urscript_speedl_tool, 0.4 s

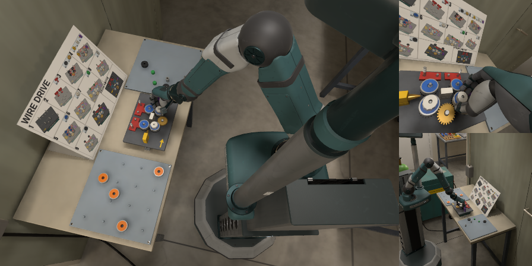R -117 870 475, -16 97 -19, -62 5 78, 29, tips 14 23 125, 24 68 125, 6 67 124. Base. Camera 1827, 4 92 39, 100 -5 0

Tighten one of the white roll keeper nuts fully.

speedl(in_tool([0.001, 0.001, 0.000, 0.00, 0.00, 0.00]), a=5)
rq_move(162)
set_thumb([0.002, 0.004, 0.000])
set_index([0.000, -0.004, 0.000])
set_middle([0.001, -0.004, 0.001])
set_base([0.000, 0.000, 0.000])
